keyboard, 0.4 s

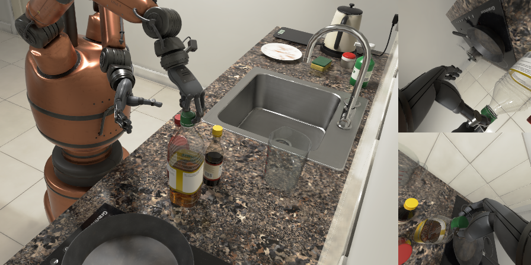R 17 505 782, 0 100 -1, 62 -1 -78, 28, tips 12 18 104, 20 57 105, 5 62 106, -9 37 46. L -91 535 803, 85 17 -50, 52 -10 85, 81, tips 13 20 98, 18 -99 98, 3 -99 100, -11 -100 97. Camera 780, 4 58 81, 100 -7 0

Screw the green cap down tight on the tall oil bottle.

R> z20 thumb 0 -16 0 index 0 17 0 middle 0 15 -1 ring 0 -1 4
